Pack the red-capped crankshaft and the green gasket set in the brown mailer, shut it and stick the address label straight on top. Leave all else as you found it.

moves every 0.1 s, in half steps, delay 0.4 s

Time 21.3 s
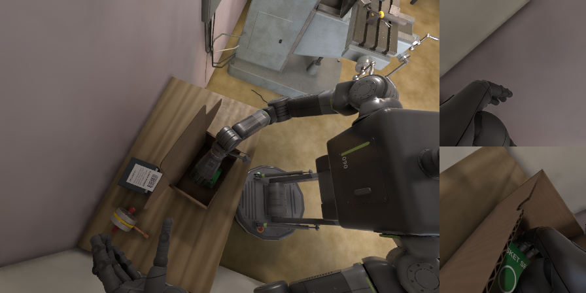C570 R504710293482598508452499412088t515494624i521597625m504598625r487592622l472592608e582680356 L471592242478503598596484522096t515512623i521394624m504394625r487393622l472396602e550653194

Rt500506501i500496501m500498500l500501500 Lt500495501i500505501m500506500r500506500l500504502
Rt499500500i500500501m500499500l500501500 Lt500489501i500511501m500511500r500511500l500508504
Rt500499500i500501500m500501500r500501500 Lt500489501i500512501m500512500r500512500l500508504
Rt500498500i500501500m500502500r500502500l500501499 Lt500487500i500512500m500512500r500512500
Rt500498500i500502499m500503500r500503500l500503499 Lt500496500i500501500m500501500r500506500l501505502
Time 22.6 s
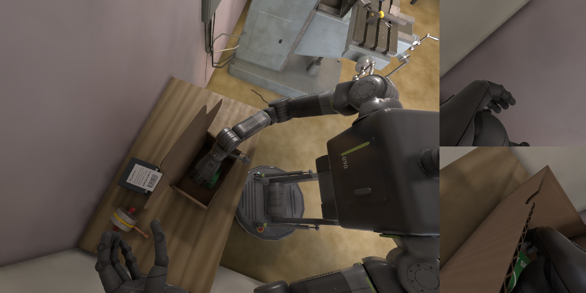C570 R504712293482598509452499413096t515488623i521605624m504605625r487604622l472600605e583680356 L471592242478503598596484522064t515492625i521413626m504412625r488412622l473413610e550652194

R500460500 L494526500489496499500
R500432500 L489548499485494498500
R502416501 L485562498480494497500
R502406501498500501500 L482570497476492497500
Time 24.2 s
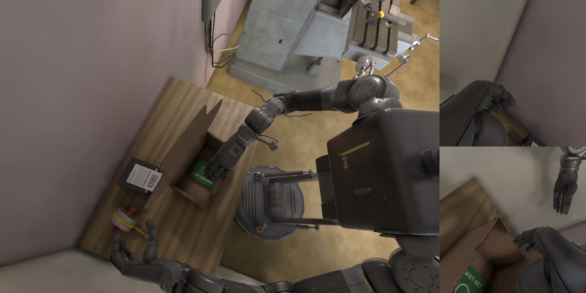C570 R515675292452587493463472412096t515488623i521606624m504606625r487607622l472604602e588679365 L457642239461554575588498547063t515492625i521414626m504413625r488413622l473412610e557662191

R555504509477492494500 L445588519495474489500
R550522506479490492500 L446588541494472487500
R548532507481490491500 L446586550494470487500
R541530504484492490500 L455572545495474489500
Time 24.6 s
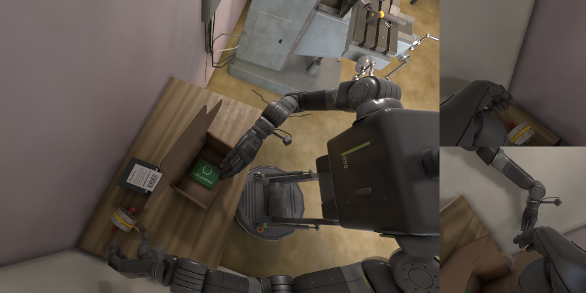C570 R526667293442579478471455415096t515488623i521606624m504606625r487607622l472604602e603683369 L447662234455564563582501557063t515492625i521414626m504413625r488413622l473412610e558664194

R532524503489494493500e541484525 L467552535496480493500
R521512500493496496500e524488518 L479530521496486495500
Re511494509 L492512509
R503500497
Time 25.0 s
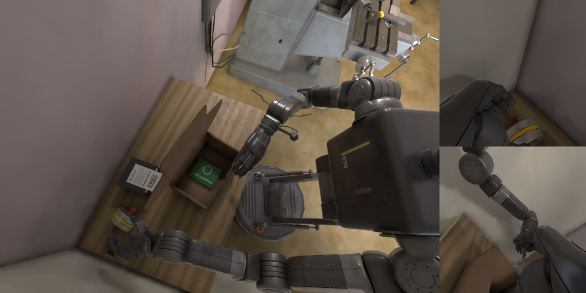C570 R536672294448578463474445421096t515488623i521606624m504606625r487607622l472604602e617682375 L436681241451570551570497571063t515492625i521414626m504413625r488413622l473412610e553663209

hold
hold
hold
hold
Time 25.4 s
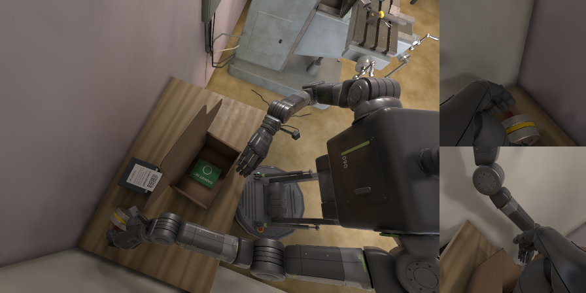C570 R540674294451577459474442423096t515488623i521606624m504606625r487607622l472604602e623679378 L432687245450573546564496577063t515492625i521414626m504413625r488413622l473412610e548658219

R501498498 L502496499
L501494498
hold
R501500498
hold
L502498499
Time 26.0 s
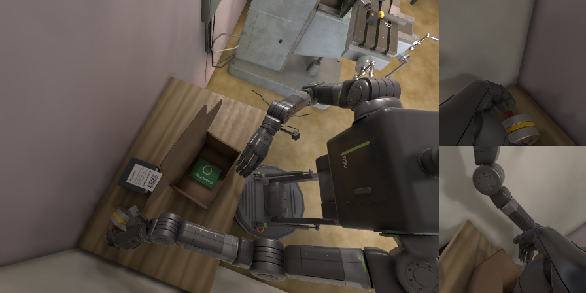C570 R540674294451577459474442423096t515488623i521606624m504606625r487607622l472604602e623679378 L432687245449573546564496577063t515492625i521414626m504413625r488413622l473412610e549658219

L502500499t500498500i500502500m500503500r500503500l500499500
L496512501t500496500i500504500m500505500r500505500l500502500
L490526503502502499500i500504500m500505500r500505500
L487534506t500496500i500504500m500505500r500505500
L489536505t500496500i500505500m500505500r500505500l500503499
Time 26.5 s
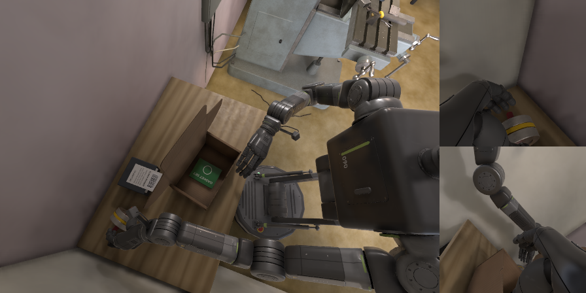C570 R540675294451577459474442423096t515488623i521606624m504606625r487607622l472604602e623680378 L432686244449573546564496577063t515492625i521414626m504413625r488413622l473412610e549658219

L492534507t500496500i500505500m500505500r500505500
L493530506t500496500i500505500m500505500r500505500l500503500
L497520503t500496500i500505500m500505500r500505500l500505500
Lt500496500i500501500m500500499r500505500l500505500
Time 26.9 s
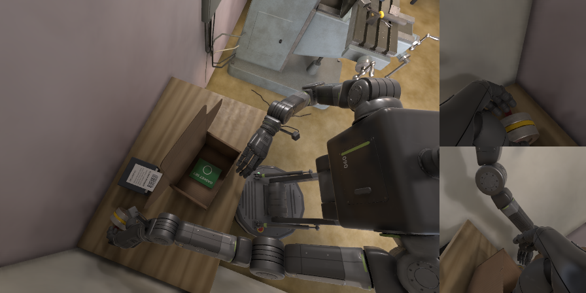C570 R540675294451577459474442423096t515488623i521606624m504606625r487607622l472604602e623680378 L431691245450573547565495576055t515489625i521418626m504419625r488418622l473415610e547656221

Lt500496500m500498500r500505500
Lt500496500r500501500l500504500
Lt500495500l500505500
Lt500495500r500499500
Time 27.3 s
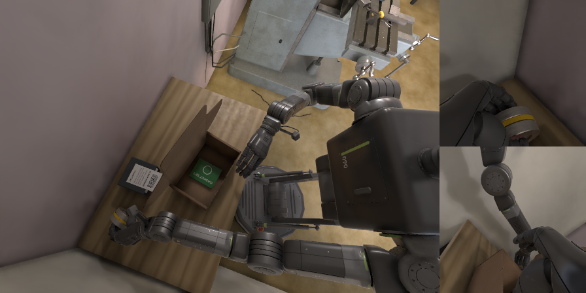C570 R540675294452577459474442423096t515488623i521606624m504606625r487607622l472604602e623680378 L429697246450573547565496576045t515484625i521423626m504425625r488424622l473419609e546653224

Lt501485497i500510499m500505499r500503499
Lt503469490i500519496m500509498r500506499
Lt505457481i499527493m500513497r500508498l500503500
Lt504458481m500509497
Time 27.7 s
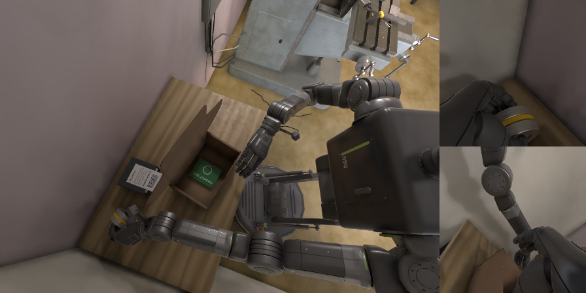C570 R540675294452577459474442423096t515488623i521606624m504606625r487607622l472604602e623680378 L429698247450573547565496576042t515480625i521423626m504423625r488426622l473425609e546653224

Lt504456480i499529492m500511497r501507498
Ll500503500
L501496496m501510497r501506499
L500496494l501503500
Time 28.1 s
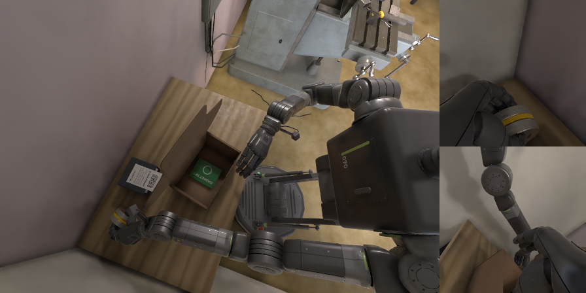C570 R540675294451577459474442423096t515488623i521606624m504606625r487607622l472604602e623680378 L429698247450573547565496576036t516477624i521424626m504428625r487428622l473426609e546653224

hold
hold
hold
L507470494
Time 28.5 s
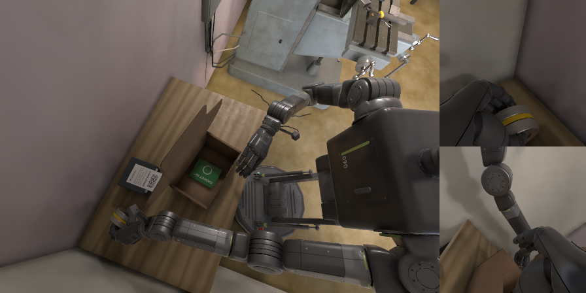C570 R540675294451577459474442423096t515488623i521606624m504606625r487607622l472604602e623680378 L429698247450573547565496576035t516477624i521424626m503428625r488429621l472427609e546653224

L512442492
L511408497501502502500e507512469
R506496498 L511388509499506504500e498496473
L511376524499512502500
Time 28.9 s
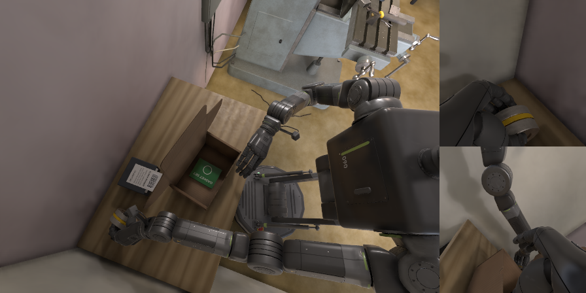C570 R540675294452577459474442423096t515488623i521606624m504606625r487607622l472604602e623680378 L429698246450573547565496576035t516477624i521424626m504428625r488429621l473427609e546653224

L506374536501518502500
L501376544501522502500
L499382546500522500500
L508380539498522501500
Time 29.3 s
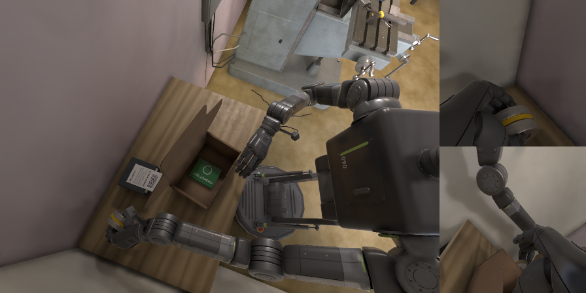C570 R540675293452577459474442423096t515488623i521606624m504606625r487607622l472604602e623680378 L431685246451573547566496575035t515477624i520424626m504428625r488429622l473427609e547656219

L519380530498522501500
L536382510499524502500
L550386493499524502500e491478463
L565400472498520501500e496482432
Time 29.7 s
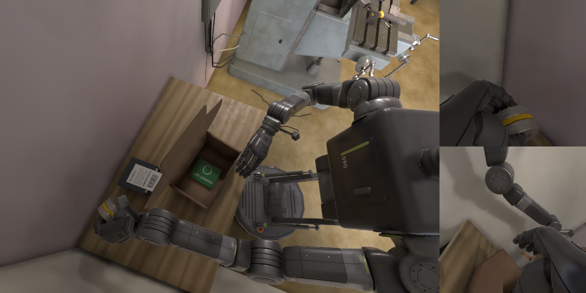C570 R540675294452577459474442423096t515488623i521606624m504606625r487607622l472604602e624679378 L431663254457573553575496566035t515477624i520424626m504428625r488429622l473427609e543649220

L576410461496518501500e502484416
L586426451496518499500e511494419
L592440452498520499500e517506430
L599460468499526498500e522520441
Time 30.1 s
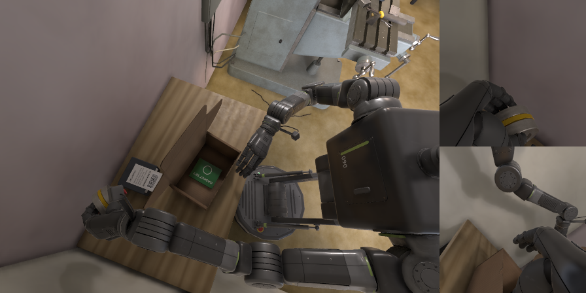C570 R540675294452577459474442423096t515488623i521606624m504606625r487607622l472604602e624680378 L437641258466574558585497553035t515477624i520424626m504428625r488429622l473427609e540643217

L606480491500534500500e527532450
L602506522502540499500e531540464
L590528542504540499500e531542472
L577546561506540498500e530546487
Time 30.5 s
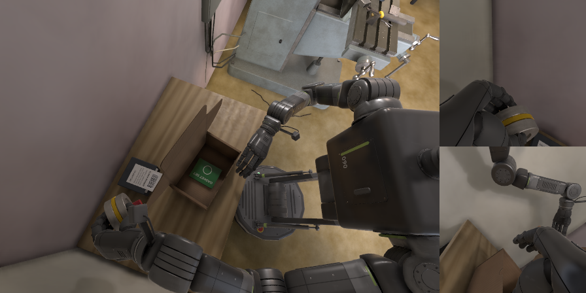C570 R540674293451577459474442423096t515488623i521606624m504606625r487607622l472604602e623680378 L453627250473575560591499542035t515477625i520424626m504428625r488429622l473427609e542642202

L569554569506538498500t503456480r500506499e530550502
L560556576506538500500e527550515
L557558579506536500500e525548520
L553562578506536500500
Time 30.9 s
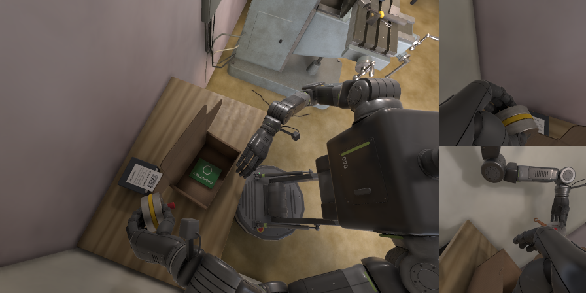C570 R540674293451577459474442423096t515488623i521606624m504606625r487607622l472604602e623680378 L473627253488574566598499519035t515477625i520424626m504428625r488429622l473427609e547649194

L553560580506536498500r501507498l500503500
L551560579506536498500
L551558579506534500500
L547556574506532500500
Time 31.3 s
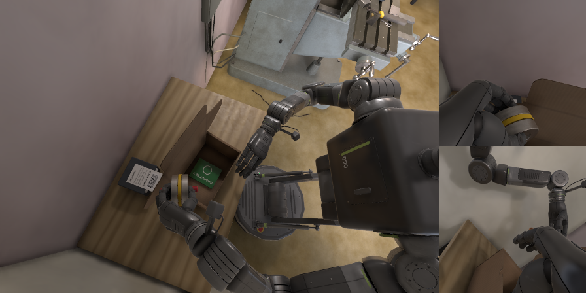C570 R540675294452577459474442423096t515488623i521606624m504606625r487607622l472604602e623679378 L486640268506572569600499493036t515477624i520424626m504428625r487429622l473427609e553659196

L543548567506528500500
L531532547504520501500e510514518
L521518527502512501500e503504503
L509502508e499496496
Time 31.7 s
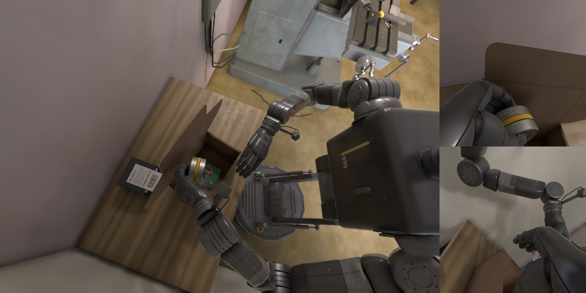C570 R540674294452577459474442423096t515488623i521606624m504606625r487607622l472604602e623680378 L497653284524569568595499468036t515477624i520424626m504428625r488429622l472427609e557667202

L504496499500502500500e499496496
Le499498498
hold
hold
